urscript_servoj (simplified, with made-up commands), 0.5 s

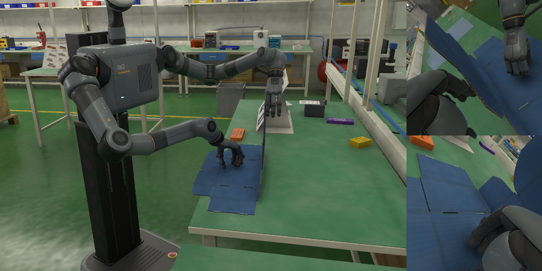R joints 42 18 -75 98 29 -50 24, 435 184 801, 4 6 -100, 41 91 7, 31, tips 17 23 123, 26 70 124, 6 71 124, -15 71 121. L joints 12 64 8 102 95 -89 -48, 509 399 990, 1 3 -100, -42 91 2, 96, tips 17 13 122, 29 -102 125, 6 -108 125, -18 -107 121. Torso joints 660. Base. Camera 1121 -921 1413, -56 75 -35, 81 59 -2
right: servoj([0.7411, 0.3119, -1.3079, 1.7041, 0.4986, -0.8744, 0.4189])
right: rq_move(172)
right: set_thumb([0.017, 0.023, 0.123])
right: set_index([0.026, 0.070, 0.124])
right: set_middle([0.006, 0.071, 0.124])
right: set_ring([-0.015, 0.071, 0.121])
left: servoj([0.2026, 1.1165, 0.1330, 1.7810, 1.6592, -1.5581, -0.8456])
left: rq_move(0)
left: set_thumb([0.017, 0.013, 0.122])
left: set_index([0.029, -0.102, 0.125])
left: set_middle([0.006, -0.108, 0.125])
left: set_ring([-0.018, -0.107, 0.121])
set_torso([0.660])
set_base([0.000, 0.000, 0.0000])

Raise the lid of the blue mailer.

right: servoj([0.7241, 0.3097, -1.3153, 1.6885, 0.4779, -0.8525, 0.4232])
right: rq_move(167)
right: set_thumb([0.018, 0.021, 0.125])
left: servoj([0.3357, 1.0832, -0.1019, 2.0179, 1.5228, -1.5413, -0.5517])
left: set_index([0.030, -0.109, 0.123])
